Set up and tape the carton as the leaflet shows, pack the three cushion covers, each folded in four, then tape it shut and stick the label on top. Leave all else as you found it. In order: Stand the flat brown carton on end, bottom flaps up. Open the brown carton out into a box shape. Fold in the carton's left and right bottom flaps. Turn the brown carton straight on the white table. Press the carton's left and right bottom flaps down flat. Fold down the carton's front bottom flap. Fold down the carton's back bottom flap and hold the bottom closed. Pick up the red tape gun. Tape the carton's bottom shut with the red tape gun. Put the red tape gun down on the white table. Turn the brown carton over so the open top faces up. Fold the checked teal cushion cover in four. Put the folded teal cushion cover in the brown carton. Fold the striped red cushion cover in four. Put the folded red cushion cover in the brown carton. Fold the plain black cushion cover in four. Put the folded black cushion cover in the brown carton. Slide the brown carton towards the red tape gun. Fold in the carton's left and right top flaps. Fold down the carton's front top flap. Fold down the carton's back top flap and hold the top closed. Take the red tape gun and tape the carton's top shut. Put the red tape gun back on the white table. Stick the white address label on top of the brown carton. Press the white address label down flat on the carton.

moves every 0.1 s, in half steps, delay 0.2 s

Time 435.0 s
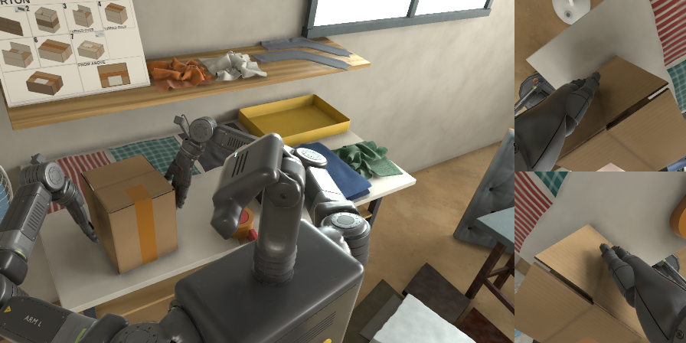C537 R447701490425535443523594527029t555604574i527643597m504653602r483645598l460623585e552670484 L421701469572534561531406516028t555396574i526360601m504347602r483355597l460376584e403673366

R491496496498504498500 L506498511498504498500
R489498494498504498500 L508496513
R488498492 L508496511498502500500
R488496490 L510498510
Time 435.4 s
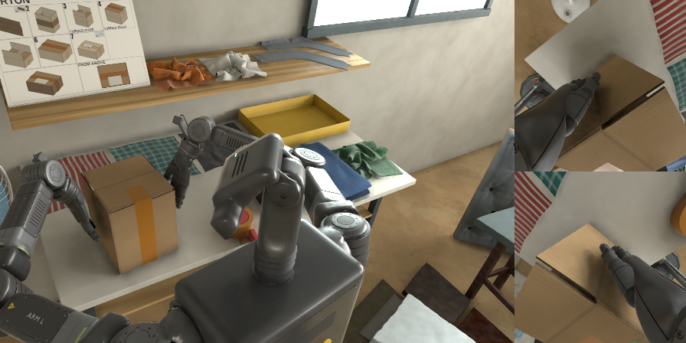C537 R446701489424534444524594525029t555604574i527643597m504653602r483645598l460623585e551670484 L422701471573534559530406517028t555396574i526360601m504347602r483355597l460376584e404673368

R490496490 L512498508
R490498490 L514498508
R490498488 L514498508
R492498491 Li500497496
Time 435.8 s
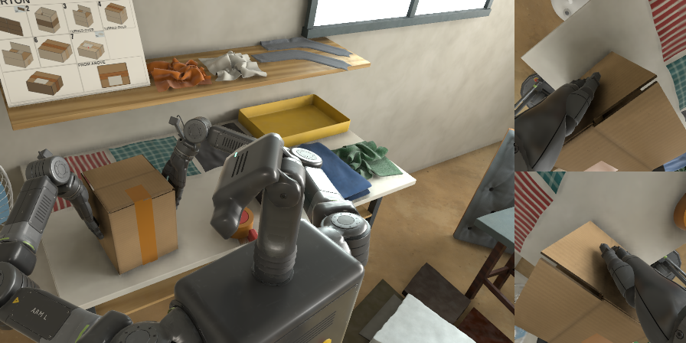C537 R443701488424534445524594525029t555604574i527643597m504653602r483645598l460623585e549670483 L424701473574535558531406517028t555396574i526359601m504347602r483355597l460376584e405672371

Ri500501500 L506498501
hold
Ri500499502 Li501499498
R499496496i500499500 L504496499i501499497
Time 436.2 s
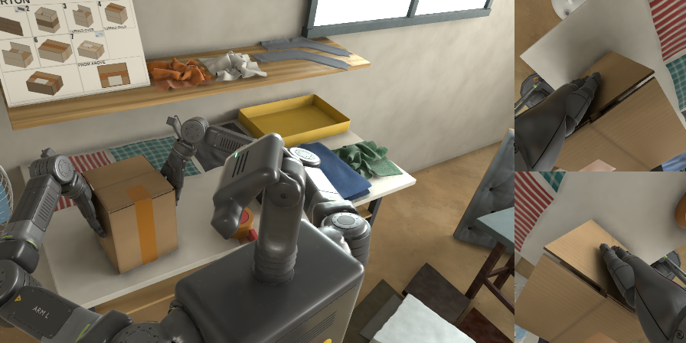C537 R442701487424536445525593526031t555604574i527645595m504655600r482646596l460623585e547670483 L425701474573536558531407518030t555396574i526357598m504346601r483355597l460376584e406672372

R499486496i500499501m501498503r500498502 L504486499i501499497m501501501
R499474494i500500499 L504474497504500497500i501499497
R499466486508500509500i500498502m501497504r500498502 L504466489511502504500i500500497
R500468476515502514500m500496505 L504468479518502511500i500499496m500502502r500501501
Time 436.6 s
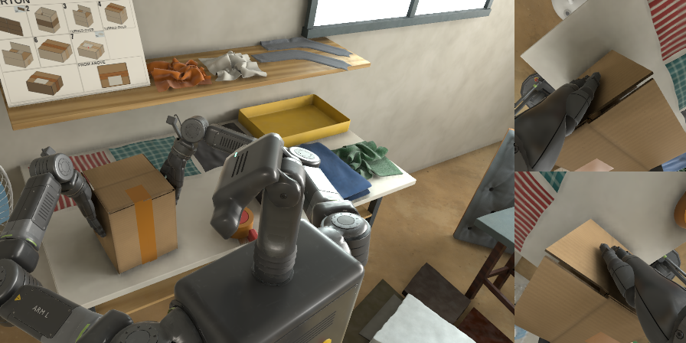C537 R442699487424535445525593525031t555604574i527644596m505655600r482646596l460623585e547669483 L425699474573535558531407517030t555396574i527356597m505346601r483354597l460376584e405671372

R501476469519502517500r500498502 L504474475521502515500e479498453
R501484469520500519500i500498502 L503484473523502514500m499502503
R499490470520500519500r500498502 L502490475523502514500i500499501
R499496470519500517500i500498502r500498502 L502496475523502514500i500499501m499503505r500502503
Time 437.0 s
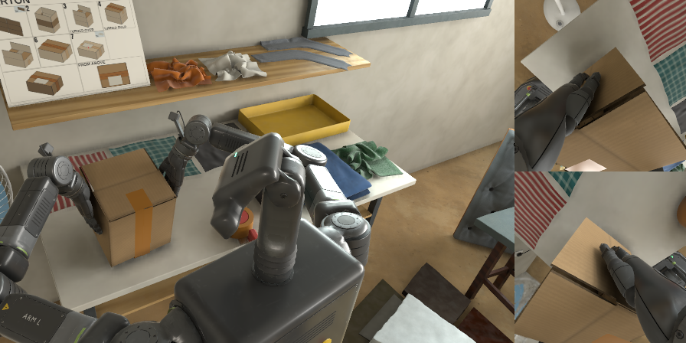C537 R442694483421535450518592536030t555604574i527643597m505654601r482644598l460623585e552668484 L425694470571535562540408506031t555396574i527356593m505345600r482354596l460376584e402671366

R499498470521500516500m499497504r500499501 L502496475523502514500i500502503
R499498472522500518500i500499502 L504496475523502514500i500502503m500505505
R499498472520500519500m499496504r500500501e518506501 L504496475523502514500r501503503
R499498470520500519500i500499501m500494506 L504498475525502514500i500501502
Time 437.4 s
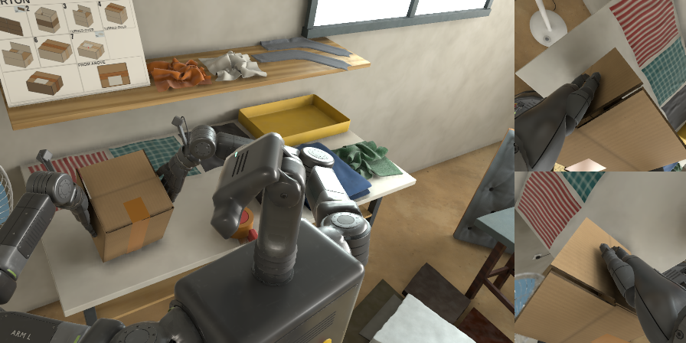C537 R442694478417533456507586551029t555604574i527642598m505654602r482644598l460623585e557669484 L424694465567533566550414492031t555396574i527355595m504345601r482354597l460376584e399673355

R497500470520500519500i500500501m500495505 L502500477525502514500
R495502470520500519500m500498502 L502500477523502514500i499500500m501503504
R495508472519500517500i501500500m500497502r501500500 L502506477523502514500m501504505
R495510472521500516500i500498502m500497503r500500499 L502510479525502514500
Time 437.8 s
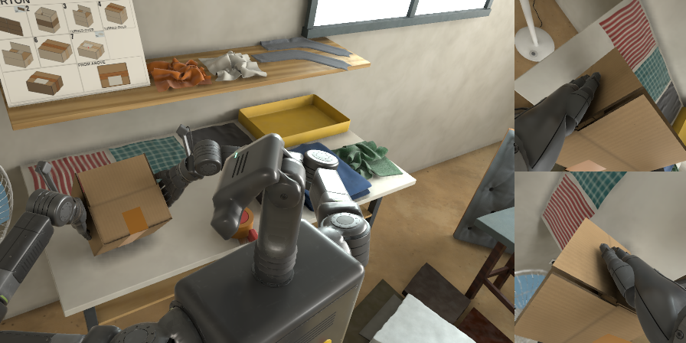C537 R441694472412529462497576565030t555604574i527643597m504654602r482645598l460623585e561672484 L423694459564529571561424477031t555396574i527356596m504346601r482355597l460376584e397676343

R495514472522500518500i500499501 L500514480525502512500i500502501
R495516472520500519500i500500499m500496504r500500501e503558481 L500516480525504514500i500501501e504514457
R495518474520500519500m500496504r500499502e502572475 L500518480523504514500
R494520477522498518500i500500501m500496505r500499501e501576471 L501518482523502514500
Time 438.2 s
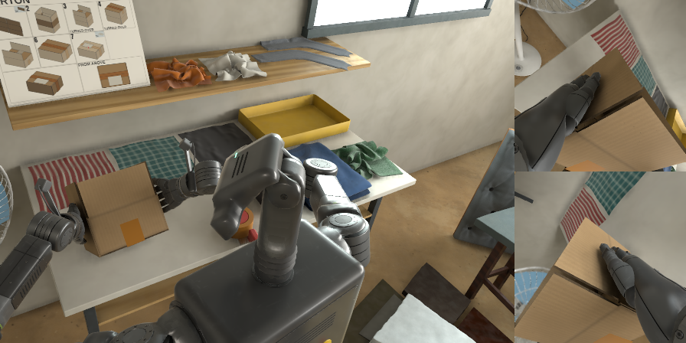C537 R440697468409525467490563577030t555604574i527644597m504654601r482645597l460623585e562680482 L422697455561524575569436465030t555396574i526356596m504346602r482355598l460376584e398680333

R494526477522498518500i500499502m500497504r500501499e500578465 L499524482525502514500
R494526477522500518500i500499501m500495505r501500500e501578461 L499526482525504514500i501501501
R492528477520500519500i501500500r500499501e502578455 L499526482523504514500
R492530477521500516500i501499501e503580449 L499528484523502514500
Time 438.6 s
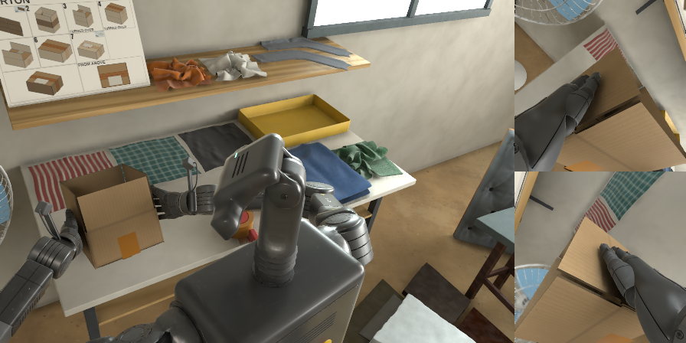C537 R439701464407520470484550585030t555604574i527644597m504654601r482646596l460623585e562691477 L421701452560519578574449456030t555396574i526356596m504346602r482355598l460376584e399683327

R490532479521500516500m500495506r500500499e503578440 L497530484525502514500
R490536479522500518500i500499501r500499500e505576436 L498534486525504514500m500504505r500501501
R491538481522498518500i500499501m501495506e506574430 L498536486525504516500
R491540481521498516500r500500501e506572422 L498538488523504514500m500504504
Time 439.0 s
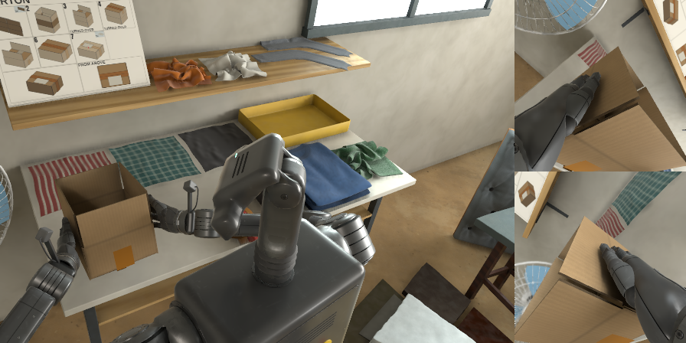C537 R437707461404514474480534592030t555604574i527644597m504654601r482645597l460623585e562707467 L419707448558513580579465449030t555396574i527356597m504346602r483355598l460376584e403690320

R489536484521500516500e501566416 L496536491523504514500m500503503
R489536482521500516500e498562409 L494534491525504514500
R487536484521498516500e493560404 L496534491525504514500m501505505
R487536486521498516500m501495506e487554393 L494534491523504514500i500501501
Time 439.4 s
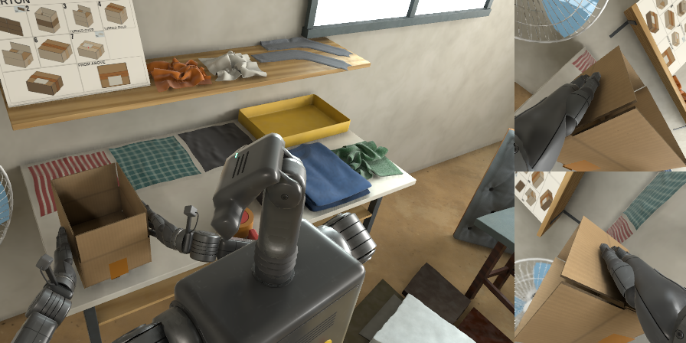C537 R435716458403506477478514597030t555604574i527644597m504654601r482645597l460623585e563725447 L416716445558506581581486443030t555396574i527356596m504346601r482355597l460376584e412704315

R487542486521498516500e481548386 L495540493521504515500
R490548488519498513500i499499502m501494507 L497546494521504513500
R494550489509498506500 L502546498
R497538492i499499501m501495506r500499500 L504534501
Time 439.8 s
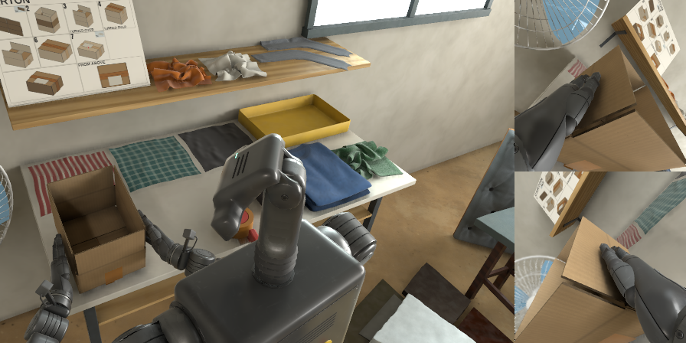C537 R432724456403499478478496597030t555604574i527644596m504654601r482645597l460623585e559735424 L414724443559499581581503441030t555396574i527356596m504347602r482356598l460376584e421714316

R499522496i499496504m501494506 L509518503
Ri500495505m501494506
R497502496i500500499m501494506
Ri500502497m501497504 Li499501502
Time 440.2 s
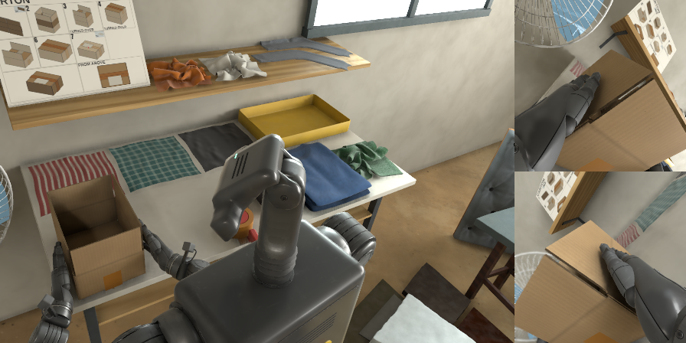C537 R432729455402498478478495598028t555604574i526641600m504652603r482644597l460623585e557736415 L414729443558498581581504442030t555396574i527356596m504346601r483355597l460376584e423716317

R497500494i500502496m501497503 L507498503m501505506
R504502499i500501496m501497503 L500500498
R511504506m501498502 L493500493i500500501
R518502511i500501497m501497503 L486500490r500500501
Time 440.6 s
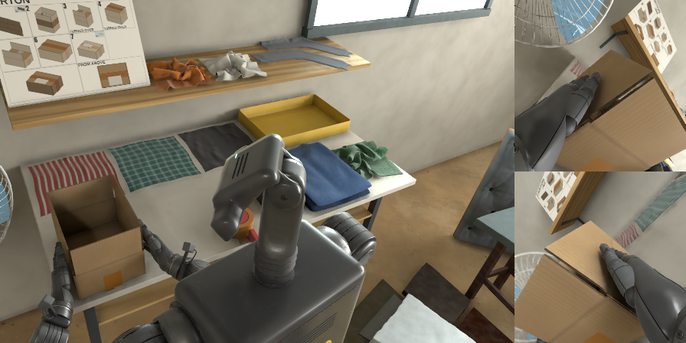C537 R433729455402498478478495598028t555604574i527642599m504652603r482644597l460623585e557736415 L413729442559498581581504442030t555396574i526357597m504347603r483356598l460376584e423715316

R521498515i500501500 L482498489500502502500i501498498r500499499
R521494515i500499502m500502498 L482494489m500498498
R519494513i500500501m499503496 L484492491500500500500m500496496r500498498
R512496508m499503496 L491494494m499496496r500498497
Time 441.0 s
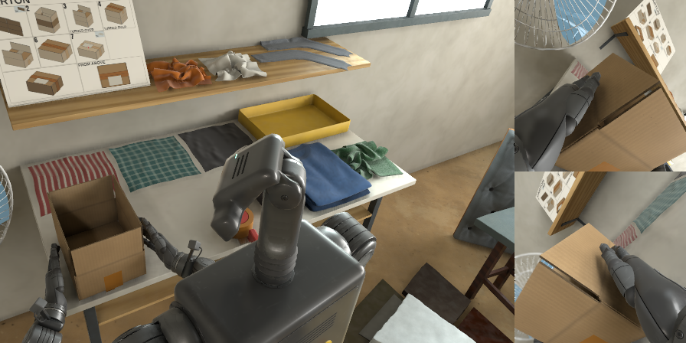C537 R436729458403499477477495597027t555604574i527643597m505650606r482644597l460623585e561736418 L410729440560498580580505441028t555396574i527356596m505350606r483357600l460376584e420713315

R505498503 Li500501501
Rm500501499 Lm500499498
Lm500498498
Lm500500499
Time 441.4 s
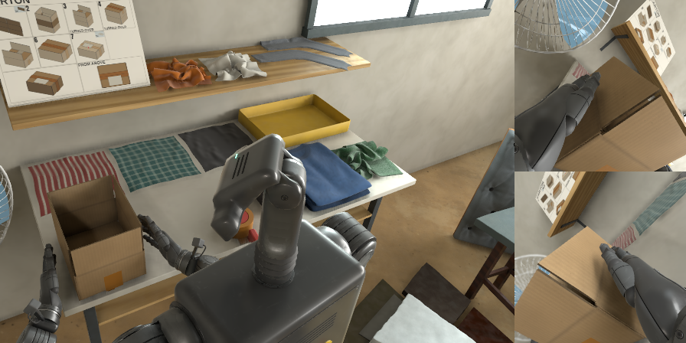C537 R438728458403499477477495597029t555604574i527643597m504653602r482644597l460623585e563736420 L409728439559498580580505441030t555396574i527356596m504347602r483358601l460376584e420712315

hold
R503498504 L502498502m500501501
L503498504
hold
hold
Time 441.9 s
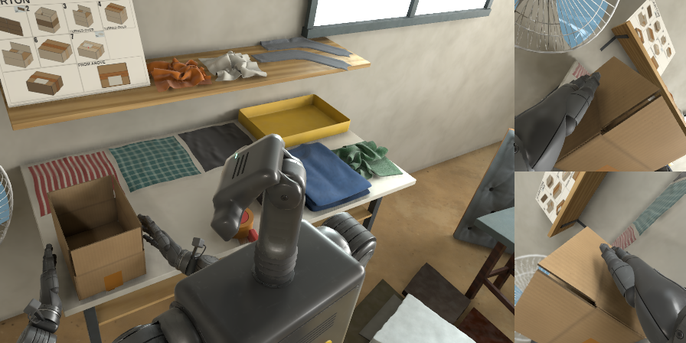C537 R438728459403499477477495597029t555604574i527643597m504653602r482644597l460623585e563736420 L409728439559498580580505441030t555396574i527356597m504346602r483358601l460376584e420712315

hold
R508480499 L503480495
R513458494498500498500 L506458487498500498500
R516434489495500497500 L509432480495500497500
R518418485493500497500 L508416478493500495500
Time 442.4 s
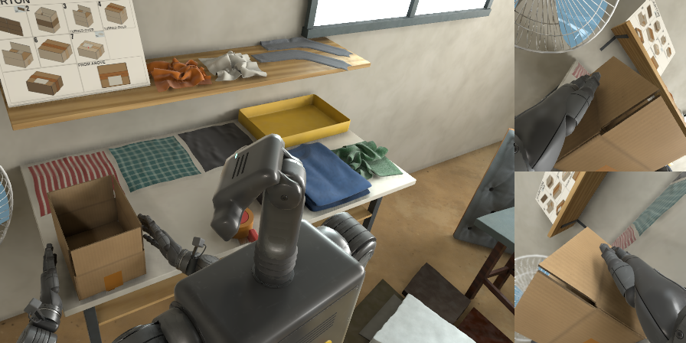C537 R439726458403499477477495597029t555604574i527643597m504653602r482644597l460623585e566735425 L409726439559498580580505441030t555396574i527356597m504347602r483358601l460376584e419710313

R516408485493500495500 L509408480491500496500
R512408488493500495500 L508408486491500496500
R507404493491500496500 L505404493493500495500
R501404496491500494500e474460568 L504404497493500493500
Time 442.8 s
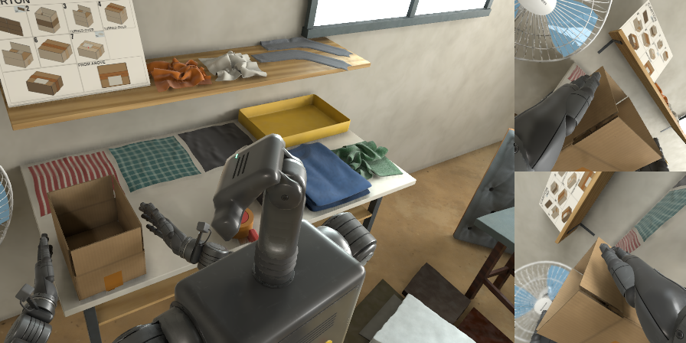C537 R442708455403501477478501597029t555604574i527643597m504653602r482644597l460623585e569728441 L410709434559501581581499441030t555396574i527356597m504347602r483358601l460376584e412699305

R500404498491500494500e463458568 L504404501493500493500
R500408500491500494500e458460558 L505406503491502494500
R498428500490498492500e460462548 L507426503487502494500
R498442500492494489500 L505442503485502497500
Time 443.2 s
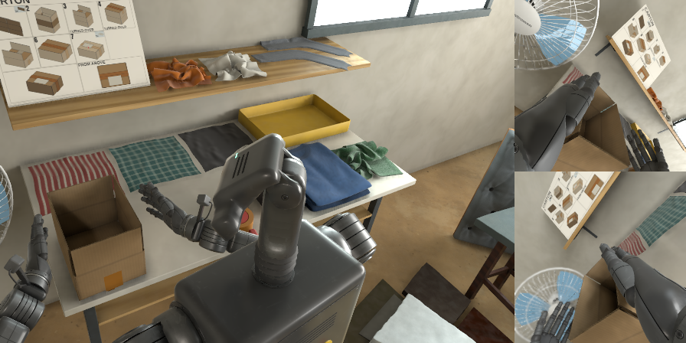C537 R442691454403503478478508597029t555604574i527643597m504653602r482644597l460623585e564722451 L411691433559502581581492441030t555396574i527356597m504347602r483358601l460376584e407687303

R501458504494492487500 L505460505482504501500
R504476511499490484500 L503478508479506508500
R505492515505488481500 L502490510478508512500e486446515
R506498521508488476500 L500494512477510516500e489462518
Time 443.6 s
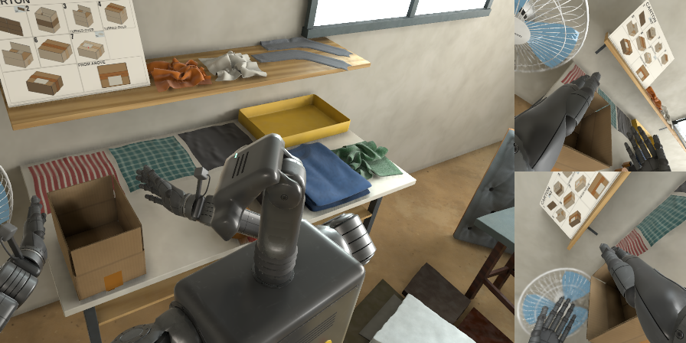C537 R441678454404510473475516595029t555604574i527643597m504653602r482644597l460623585e557711463 L412678434561511579579483441030t555396574i527356597m504347602r483358601l460376584e399665305

R506498523511486474500 L502496514475510519500e489464526
R507496525515484471500 L501496514476510523500e489468530
R507498527517484470500 L501498514476512525500e491482528
R509496527519486472500 L501496514478512524500e492486532
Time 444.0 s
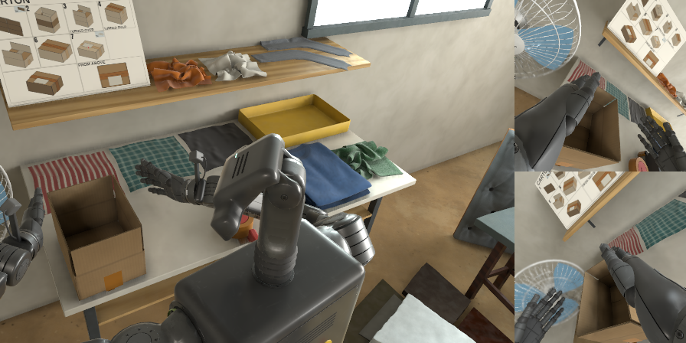C537 R442679458411529466469515594029t555604574i527643597m504653602r482644597l460623585e558699473 L411679437563532571577482439030t555396574i527356597m504347602r483358601l460376584e397657310

R509500525520486474500 L501498514480512524500e492484532
R506502523520486474500 L501500514480512526500
R506498523520484474500 L499500514480510526500
R508498523520484474500 L498500513480510526500
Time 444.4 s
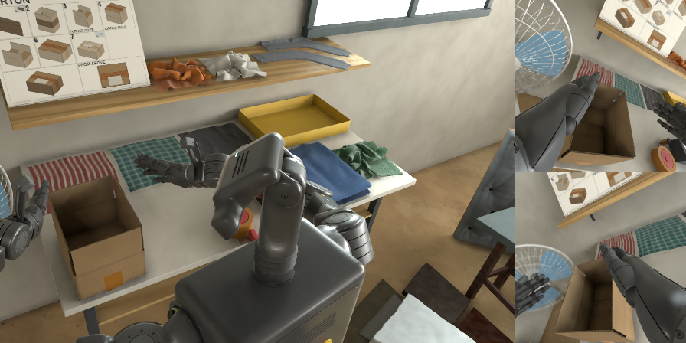C537 R444680464423551462461510592029t555604574i527643597m504653602r482644597l460623585e559688479 L411680439561553558575485435030t555396574i527356597m504347602r483358601l460376584e395654317

R508502523520486474500 L500502512482512526500
R506502523520486476500 L501502514483512528500
R506502521522486476500 L501504514483512528500
R506504521522486476500 L501502514483512528500
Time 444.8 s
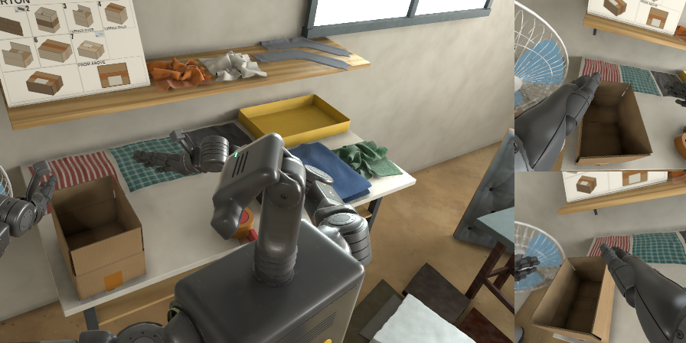C537 R446681469439570463453505588029t555604574i527643597m504653602r482644597l460623585e557679482 L410681442554571545571490431030t555396574i527356597m504347602r483358601l460376584e394651325

R506506521522486476500 L500504512482512526500
R506504523522484476500 L500504512484512525500
R506504523522484476500 L500506512485512527500
R506506521522486476500e491484504 L501506514485512527500e503476540
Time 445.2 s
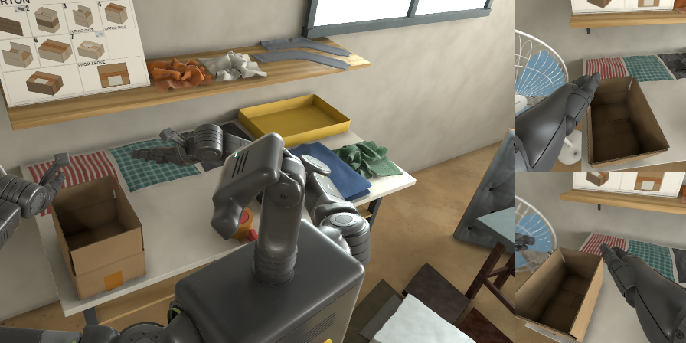C537 R447683473455583469445501584029t555604574i527643597m504653602r482644597l460623585e554674483 L409683444543584532567494426030t555396574i527356597m504347602r483358601l460376584e394648331

R506508521522486476500e482468503 L501508514485512527500
R506508521522486476500 L502508514483512528500
R506508523522486478500 L500510512483512528500
R506510523522484478500 L500510512485514529500
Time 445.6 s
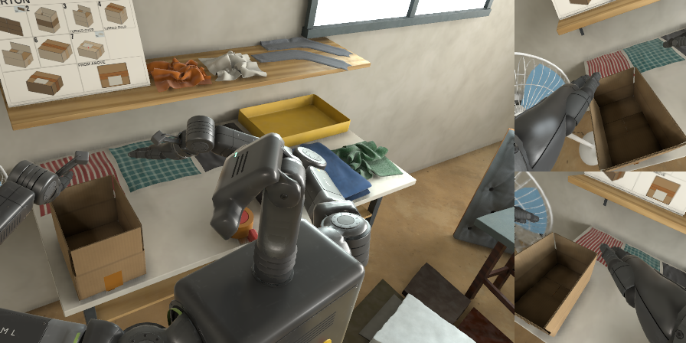C537 R449686479477595480435499576029t555604574i527643597m504653602r482644597l460623585e550666484 L408686447526595517560498420030t555396574i527356597m504347602r483358601l460376584e395643342

R508512523524484477500 L501512514485514529500
R508510519521486480500 L500510512488512525500
R507508515516490485500 L501508508491508518500
R504502509509496492500 L501502504494506511500
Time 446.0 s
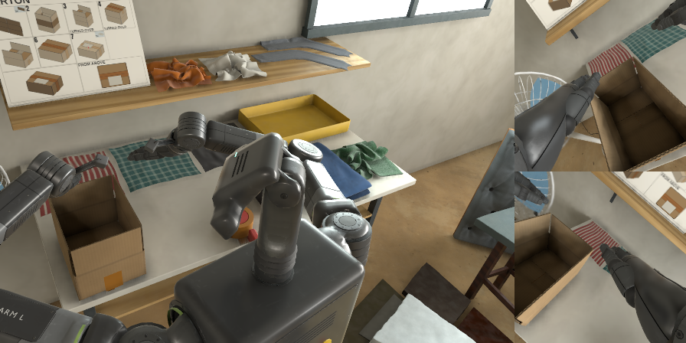C537 R450689485495600495426499568029t555604574i527643597m504653602r482644597l460623585e546663484 L407689449507600504552500415030t555396574i527356597m504347602r483358601l460376584e397641350

R502498502504498497500 L502498502
hold
R502498498
hold
